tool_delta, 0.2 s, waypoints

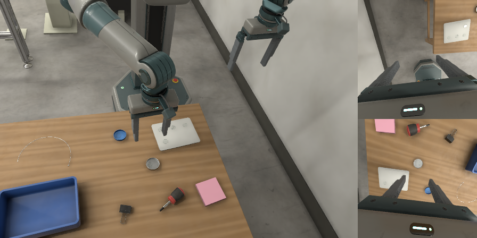R 3 647 451, 0 100 0, -94 0 -33, 80. L 323 532 703, 0 100 0, -94 0 -33, 128. Camera 773, 11 78 62, 99 -14 0

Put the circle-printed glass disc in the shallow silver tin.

done
